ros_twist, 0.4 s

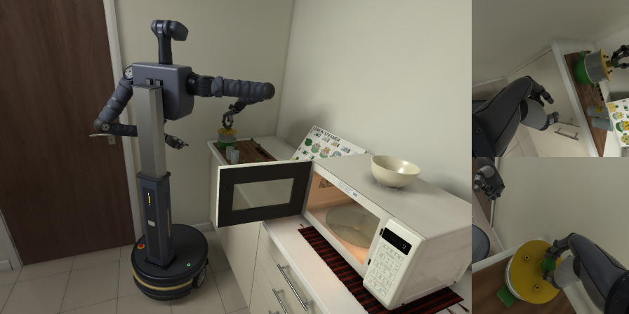R 454 -205 167, -1 -1 -100, 29 96 -1, 22, tips 15 28 124, 24 64 125, 5 65 124, -10 42 57, -22 41 51. L 239 9 61, -1 -98 -18, -84 -9 53, 10, tips 15 -30 124, 15 -64 125, 6 -44 74, -10 -40 66, -22 -39 59. Base. Camera -1110 -837 701, 86 30 -41, 36 -93 6

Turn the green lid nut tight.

right_twist: {linear: {x: -0.001, y: 0.003, z: -0.001}, angular: {x: 0.02, y: 0.02, z: -1.09}}
right_gripper: {position: 0.007}
right_thumb: {thumb_x: 0.000, thumb_y: 0.000, thumb_z: 0.000}
right_index: {index_x: 0.000, index_y: 0.000, index_z: 0.000}
right_middle: {middle_x: 0.000, middle_y: 0.000, middle_z: 0.000}
right_ring: {ring_x: 0.000, ring_y: 0.000, ring_z: 0.000}
right_little: {little_x: 0.000, little_y: 0.000, little_z: 0.000}
left_twist: {linear: {x: 0.000, y: 0.000, z: 0.000}, angular: {x: 0.00, y: 0.00, z: 0.00}}
left_gripper: {position: 0.010}
left_thumb: {thumb_x: 0.000, thumb_y: 0.000, thumb_z: 0.000}
left_index: {index_x: 0.000, index_y: 0.000, index_z: 0.000}
left_middle: {middle_x: 0.000, middle_y: 0.000, middle_z: 0.000}
left_ring: {ring_x: 0.000, ring_y: 0.000, ring_z: 0.000}
left_little: {little_x: 0.000, little_y: 0.000, little_z: 0.000}
cmd_vel: {linear: {x: 0.000, y: 0.000}, angular: {z: 0.000}}
